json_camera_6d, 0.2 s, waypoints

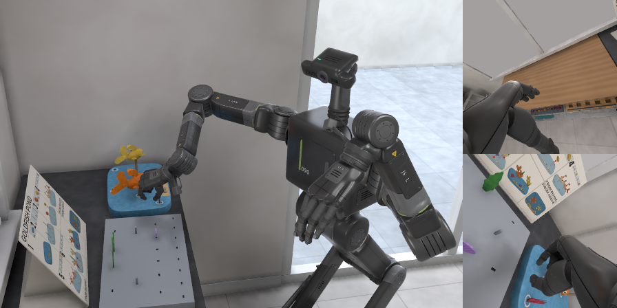R -288 154 1822, -14 63 76, -99 -5 -14, 10, tips 15 29 124, 15 65 125, 6 43 72, -10 40 65, -22 40 58. L 184 142 1061, -3 89 46, 81 -25 53, 96, tips 15 12 123, 21 -106 124, 4 -106 125, -13 -107 122, -28 -104 102. Base. Camera 1089, 3 -89 -46
{"right": {"position": [-0.288, 0.154, 1.822], "rotation": [0.053, 0.772, -0.633, -0.988, -0.050, -0.144], "gripper": 0.010, "thumb": [0.015, 0.029, 0.124], "index": [0.015, 0.065, 0.125], "middle": [0.006, 0.043, 0.072], "ring": [-0.010, 0.040, 0.065], "little": [-0.022, 0.040, 0.058]}, "left": {"position": [0.184, 0.142, 1.061], "rotation": [-0.585, -0.388, 0.712, 0.810, -0.248, 0.531], "gripper": 0.096, "thumb": [0.015, 0.012, 0.123], "index": [0.021, -0.106, 0.124], "middle": [0.004, -0.106, 0.125], "ring": [-0.013, -0.107, 0.122], "little": [-0.028, -0.104, 0.102]}, "base": [0.000, 0.000, 0.000]}

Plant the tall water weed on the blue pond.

{"right": {"position": [-0.306, 0.169, 1.762], "rotation": [0.062, 0.711, -0.701, -0.988, -0.054, -0.143], "gripper": 0.010, "thumb": [0.015, 0.029, 0.124], "index": [0.015, 0.064, 0.125], "middle": [0.006, 0.043, 0.074], "ring": [-0.010, 0.040, 0.066], "little": [-0.021, 0.040, 0.059]}, "left": {"position": [0.184, 0.143, 1.061], "rotation": [-0.585, -0.389, 0.711, 0.810, -0.249, 0.531], "gripper": 0.096, "thumb": [0.015, 0.012, 0.123], "index": [0.021, -0.106, 0.124], "middle": [0.004, -0.106, 0.125], "ring": [-0.013, -0.107, 0.122], "little": [-0.028, -0.104, 0.102]}, "base": [0.000, 0.000, 0.000]}
